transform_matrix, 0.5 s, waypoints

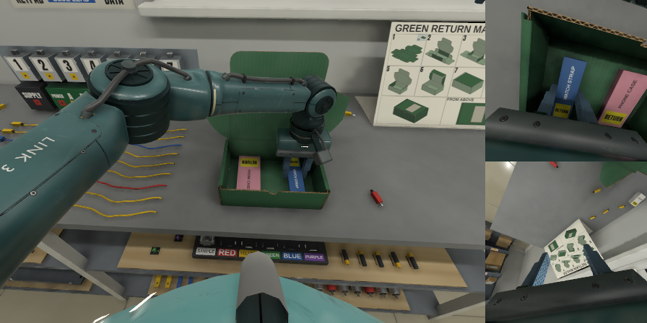R 490 -337 390, 43 -27 -86, 55 84 0, 65. L 488 -103 27, -1 0 -100, -1 100 0, 34. Base. Head 3 46. Camera 110 5 444, 70 4 -71, 6 -100 0
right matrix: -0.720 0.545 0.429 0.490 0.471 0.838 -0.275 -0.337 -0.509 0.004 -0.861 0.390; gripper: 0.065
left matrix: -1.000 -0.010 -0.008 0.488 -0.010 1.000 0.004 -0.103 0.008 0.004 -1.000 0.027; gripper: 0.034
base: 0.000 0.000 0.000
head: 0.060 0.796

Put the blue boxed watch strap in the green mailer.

left matrix: -1.000 -0.002 0.001 0.488 -0.002 1.000 0.004 -0.103 -0.001 0.004 -1.000 0.016; gripper: 0.026
base: 0.000 -0.001 0.001
